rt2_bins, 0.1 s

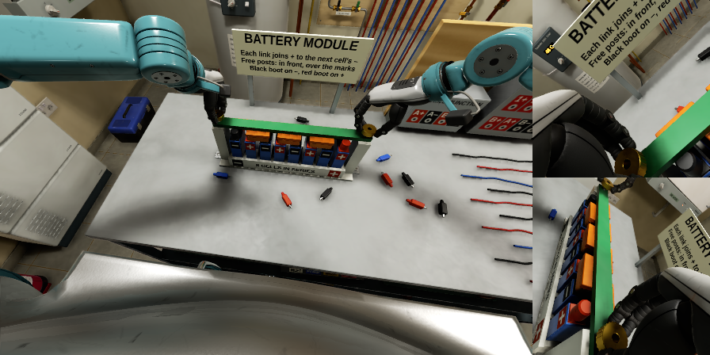R 500 -188 176, 1 -2 -100, 51 86 -1, 23, tips 15 28 124, 24 67 125, 6 66 125. L 502 185 176, -2 2 -100, -100 1 2, 24, tips 15 -25 124, 23 -64 125, 6 -64 125. Base. Camera 118 9 537, 51 7 -86, 14 -99 0

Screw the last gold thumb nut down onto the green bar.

0 128 128 128 128 128 117 234 128 128 127 128 127 128 128 127 127 128 128 128 128 128 108 232 128 127 128 128 128 128 128 128 128 128 128 128
